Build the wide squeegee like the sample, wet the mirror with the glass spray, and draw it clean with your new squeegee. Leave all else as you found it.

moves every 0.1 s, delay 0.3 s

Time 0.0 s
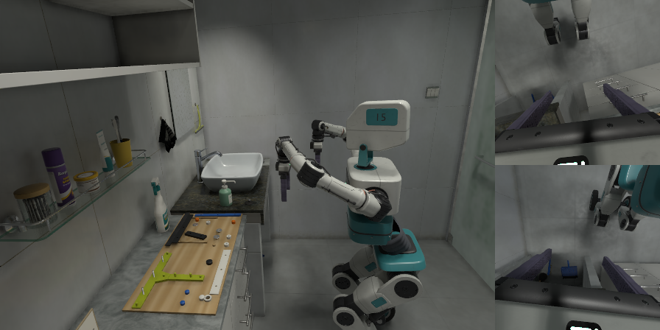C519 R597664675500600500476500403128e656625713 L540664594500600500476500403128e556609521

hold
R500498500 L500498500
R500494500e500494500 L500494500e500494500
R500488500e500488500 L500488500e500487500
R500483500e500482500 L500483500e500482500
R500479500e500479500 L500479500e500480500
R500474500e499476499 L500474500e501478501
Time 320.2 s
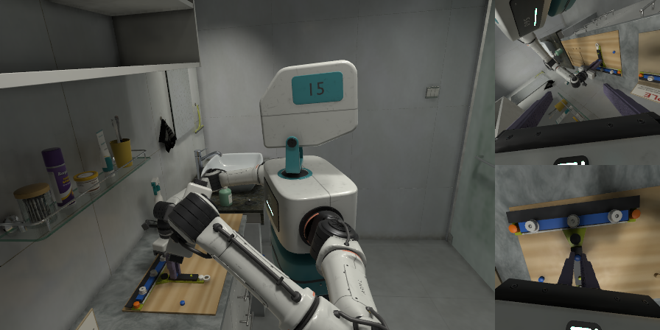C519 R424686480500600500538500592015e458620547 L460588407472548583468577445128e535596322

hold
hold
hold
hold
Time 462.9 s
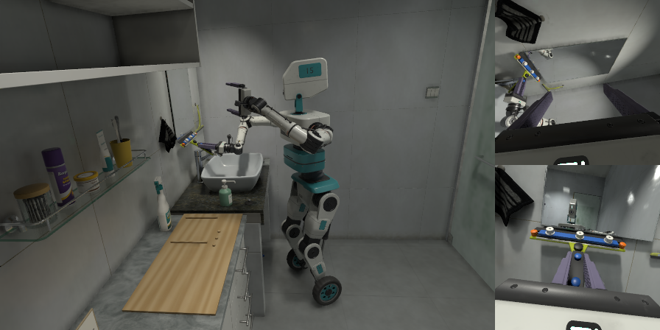C519 R412632744402486511511501599027e494608802 L473546663441489580506401491128e568593575

R505499499
R502498500
hold
hold
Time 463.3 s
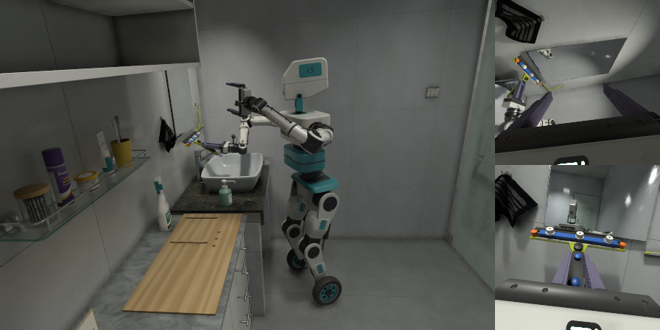C519 R418632743402486511511500599027e495609803 L474546663441489580506401491128e568593575

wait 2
R500497500 L501502499
R501494500 L501507497499498498500
R503488499 L501518494495495495500
R505481499 L502528490491492493500
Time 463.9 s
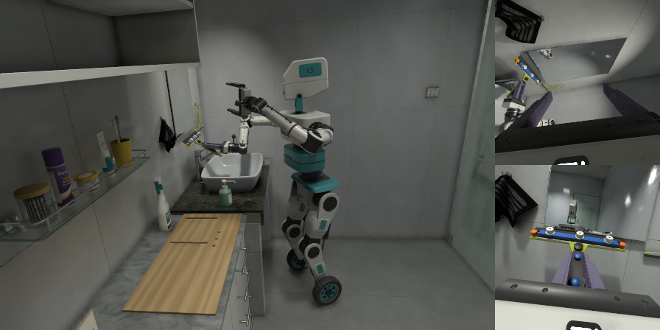C519 R419632743402486511511500599027e495609803 L474546663441489580506401491128e568593575

R507474499499500501500 L503540486488489490500e530479495
R508469498497499502500 L505550482486486487500
R509469495492497502500 L507555478484484486500
R508473492487495501500 L509556475484484485500
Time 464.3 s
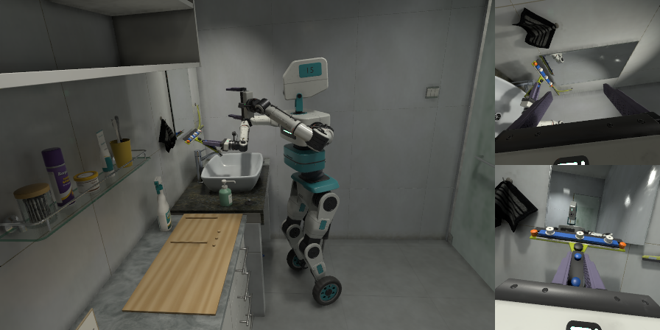C519 R420627743402486511511500599027e496607804 L474553660435499576500400498128e574590574

R507479489483493501500 L513552473484484485500
R507482487479492501500 L518548470484484485500e519490501
R508484486476491501500e502497502 L524543467485485486500e519493501
R509484485476491501500 L528540466485485486500
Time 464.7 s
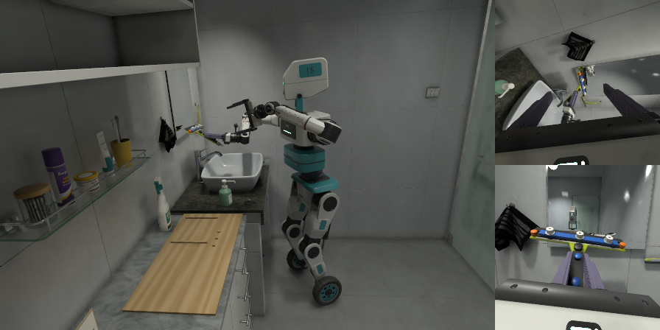C519 R423614740401487508506516599027e498604807 L477579650422532554476405520128e587582572

R509482484476491501500 L530539466486486487500
R509482485476491500500 L529536468487487487500
R509480486476490501500 L524530473488489489500
R510479487476491501500 L519522479491491491500
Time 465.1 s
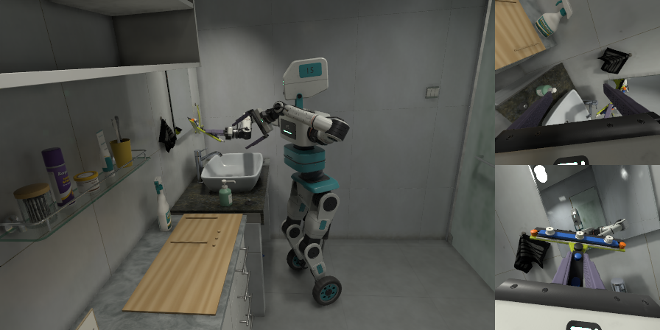C519 R427607734401488499493549587027e499603808 L488598635421557525452419532128e595580572

R510478487476491501500 L512514488494494494500
R510478486477491501500 L506507494
R508482489482493501500 L503503498499499499500
R506487492486495501500e500496499
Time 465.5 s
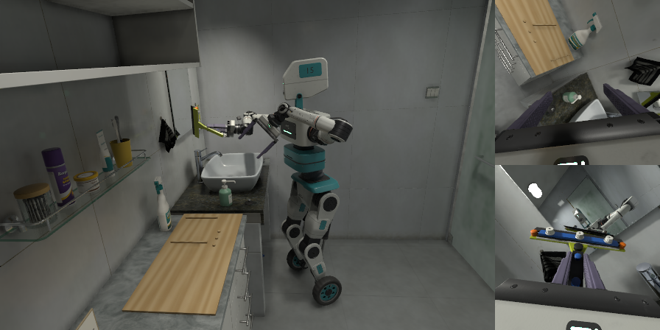C519 R431599728401486491483578561027e499603809 L497610624428570504436432535128e598581572

R504492495491497501500e499497500
R503494498496498501500
R501497499
hold
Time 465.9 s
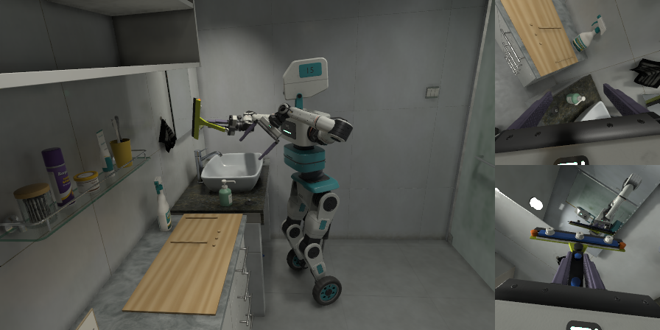C519 R434592723403482485478590536027e499603809 L498611623429571501434433535128e598581572

hold
hold
B498500503
B493500511
B485500523
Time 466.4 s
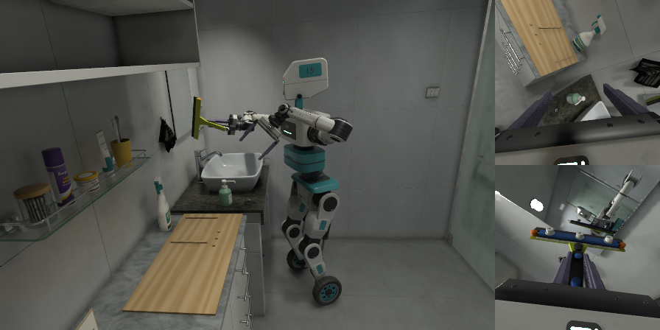C519 R434592723403482484478591534027e499603809 L498611623429571501434433535128e598581572

B477499536
R503497499 L503499499 B470499547
R502498499 B465498557
B460498564
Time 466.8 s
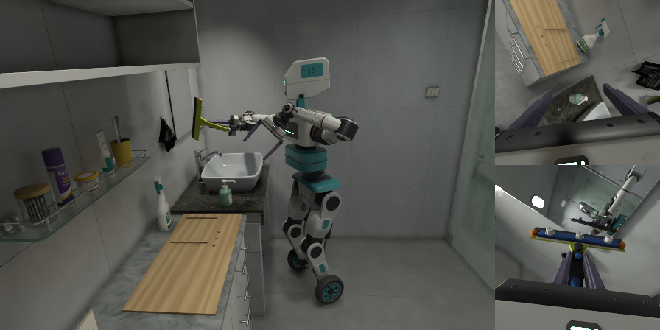C519 R437592717404482480476591533027e499603807 L506611620429571498432434532128e606581573

B456497570
B454497574
R501498500 B453496577
L501500500 B453496577
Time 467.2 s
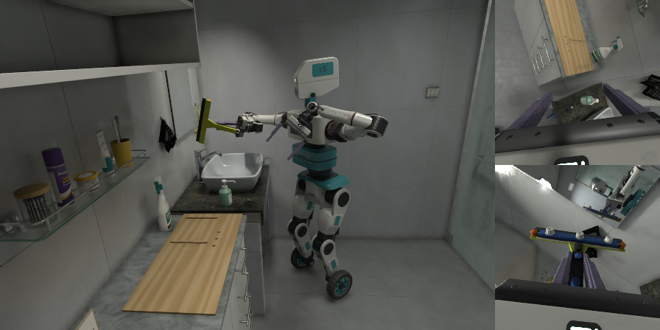C519 R452592695409482463470591529027e497603796 L538611613431571485428433519128e642581583

B454497574
B457498569
B461498563
L498500500 B466498555
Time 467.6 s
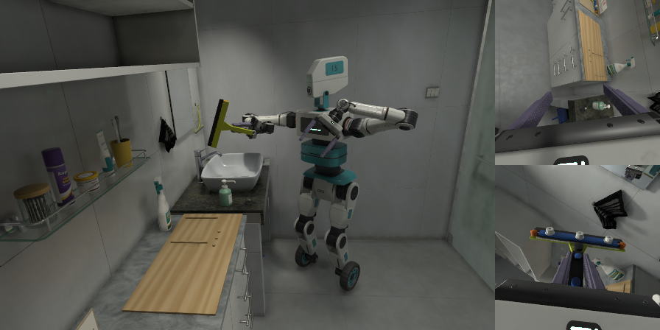C519 R478592673420482443465591521027e497603780 L580611612436570470426433502128e687581607

R499500501 B472498546
B478499535
B486500523
R499499500 L499501500 B494500510
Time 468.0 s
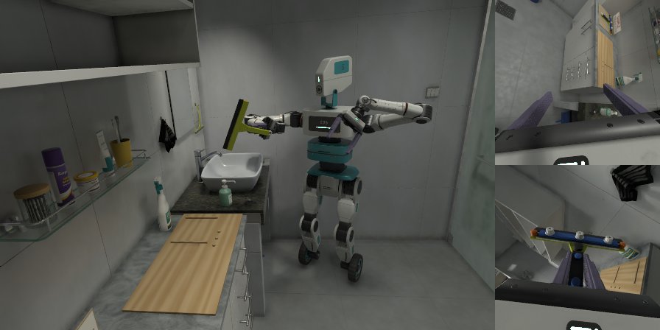C519 R501591660432482429461591514027e501603768 L612611619442570458426433489128e721581635

R498499500 L498501499 B503500505
B512500509
B521500519
B530501528
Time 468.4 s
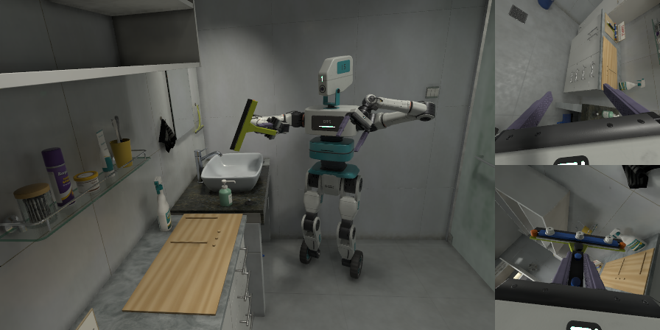C519 R509591657436482425460591512027e503603764 L622611622445570455427433484128e732581648

R501500498 L501501499 B538502536
B545502543
L501500499 B552502549
B558503555
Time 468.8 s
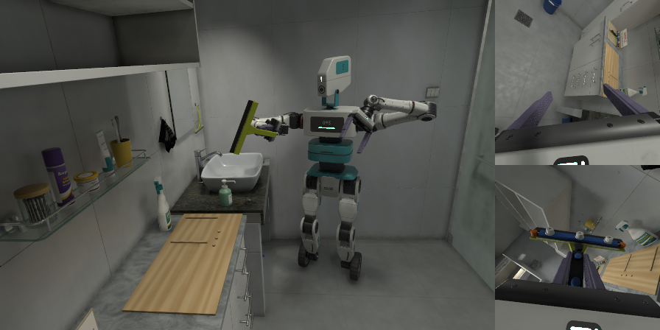C519 R509591640441482421460591509027e498603750 L625611612448570451428433480128e732581645

B563503559
R502499498 B566504562
B568504564
B568504565
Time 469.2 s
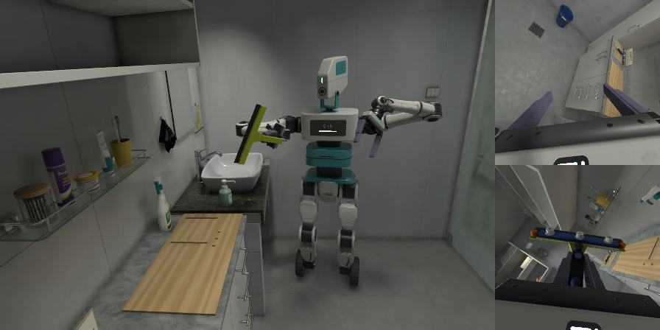C519 R517592599454482413459591503027e489603709 L635611591456570444432433469128e736581640

B568504564
B566504562
B563504559
B558503555
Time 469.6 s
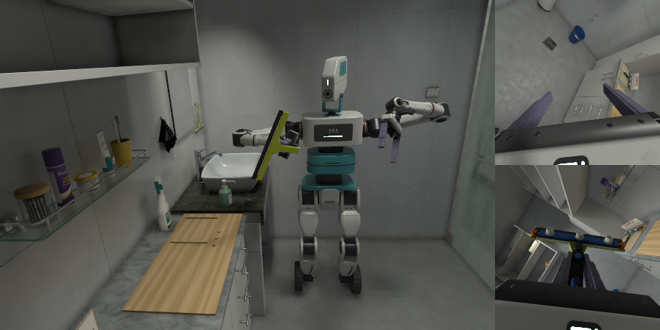C519 R533592557470482406459591496027e486603654 L650611569467571438439433458128e742581634

R500498502 B553503550
B547502544
B539501537
B531501529
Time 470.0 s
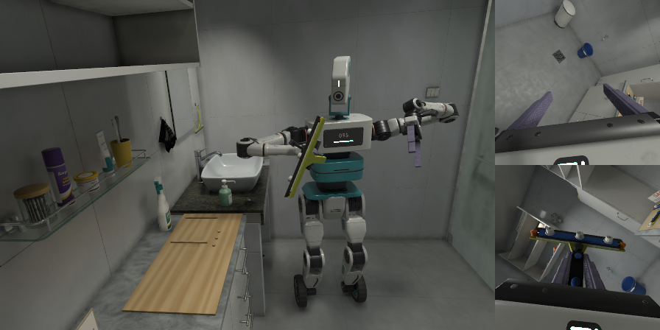C519 R560592512489482402461591488027e493603603 L673611547480571432448433446128e749581630

R499497503 L499499502 B522501521
R499497502 Le499496501 B513500513
R498498502 L499499501 B505500504
B500500494
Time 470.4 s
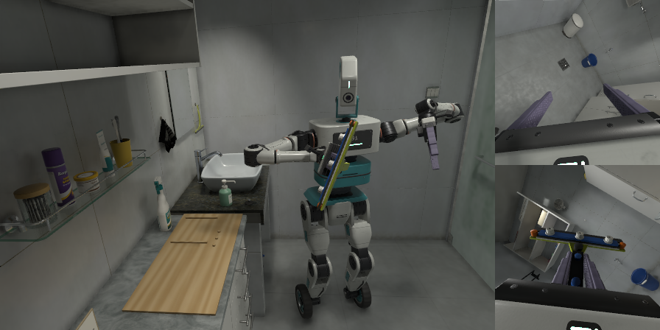C519 R577592490499482402462591484027e503603571 L686611537487571430454433441128e754581628

B499500483
B500499474
R499499500 B500500465
L499500499 B500500457
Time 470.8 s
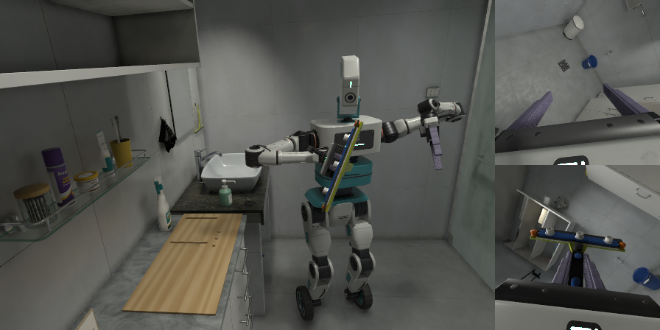C519 R577592489499482402462591484027e504603566 L686611535487571430454433441128e754580627

R499498501 B501500448
B501500441
L499501500 B500500435
R500498501499500500500 B500500430
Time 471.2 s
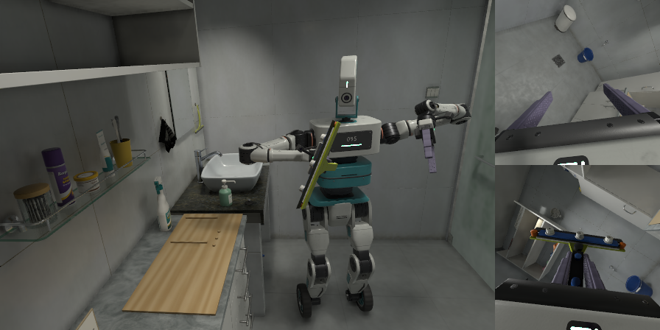C519 R563592494490482402461591487027e497603579 L676611529480571432449433446128e752580613

L500499501500501500500 B500500425
L500499500 B500500422
R500499500 B500500420
B500500420
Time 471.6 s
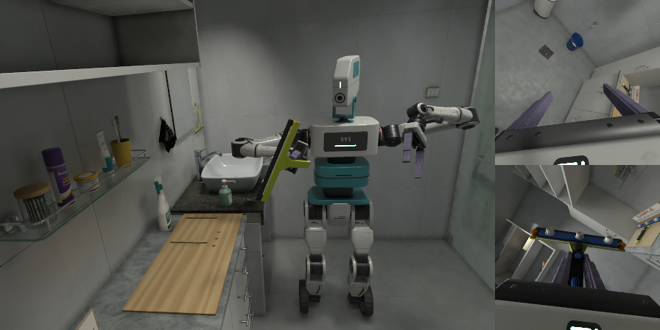C519 R535592507471482406459591495027e487603604 L653611520468571437439433456128e744580588

L500500501 B500500420
B500500422
R500499500 B500500425
B500500429
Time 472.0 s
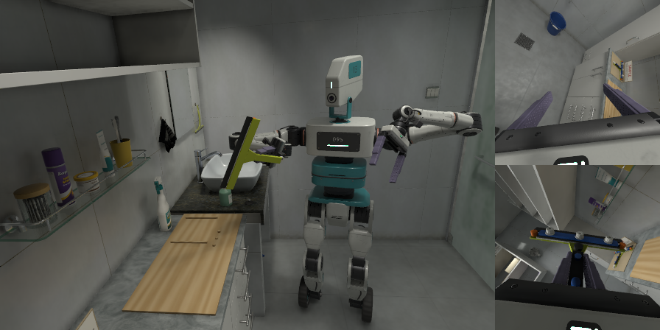C519 R502592535447482417460591506027e482603637 L619611516452571449430434475128e728580559

B500500434
B500500441
B500500448
R501498499 B500500456
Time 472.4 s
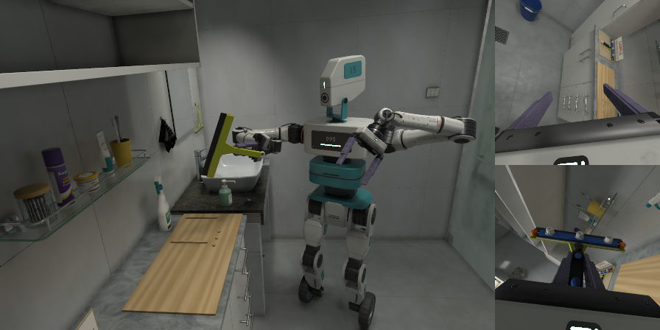C519 R484592561431482429462591514027e485603669 L594611518442571459426434489128e706580537

B500500464
R501498499 L502500499 B500500474
B500500483
R501499499 L502500500500499500500
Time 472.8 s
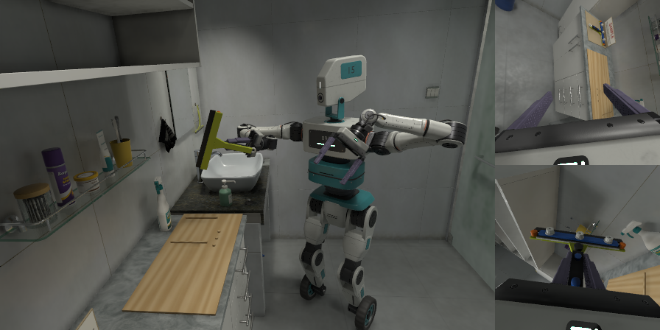C519 R472592586420482443465591521027e491603690 L573611525436571470425434503128e688580524

R501499499 L501500500
hold
hold
hold
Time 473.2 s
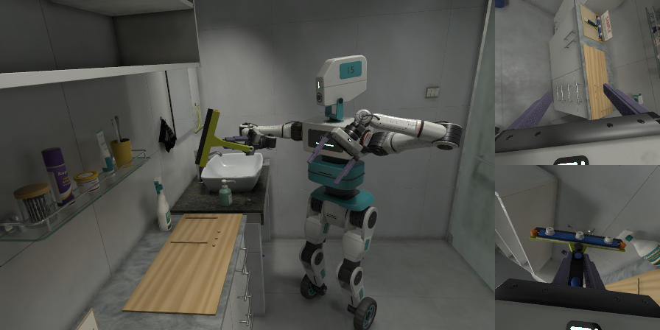C519 R469592592418482446466591522027e494603697 L569611527435571472425434505128e681580520

R499501499500500501500
R498505498502501501500
R496513495505502500500
R493522491509503499500
R488533486512504499500
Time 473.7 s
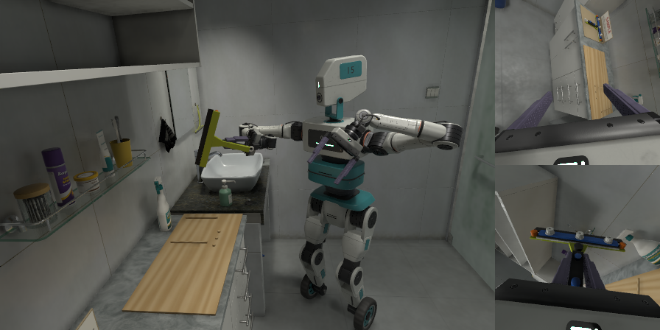C519 R470592591418482446465591522027e494603696 L569611526435571472425434505128e682580521

R485541484515506498500
R484545482518506498500e496502473
R484547482519506498500
R484547482518506498500
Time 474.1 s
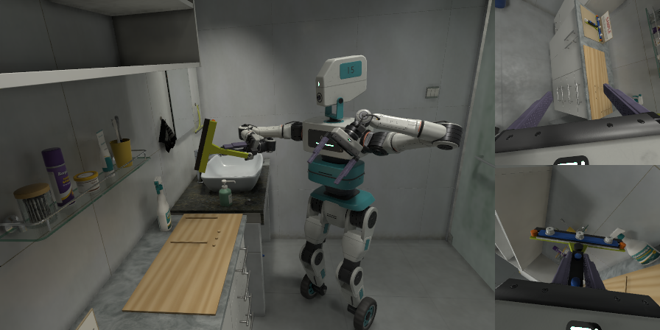C519 R467599588416489448468589533027e493604691 L569611526435571472425434505128e682580520

R484547482518507498500
R484547484519507498500
R485546486520507497500e504506465
R486545489521507497500e506504464
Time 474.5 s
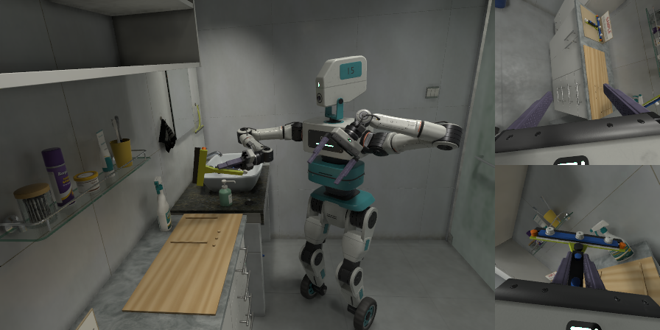C519 R459623580410509457478576561027e491606678 L569611526435571472425434505128e682580521

R487544491521507498500
R488544493522507497500
R488543494523508497500
R488540495523508497500
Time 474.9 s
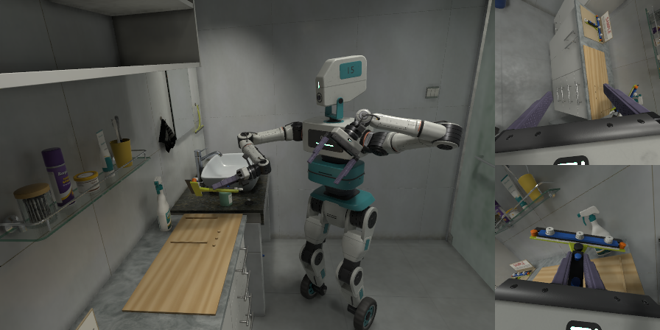C519 R452643573407525472490554583027e493609662 L569611526435571472425434505128e682580520

R490538495521507498500
R492531496517505498500
R494523498513504499500
R496512499508502500500
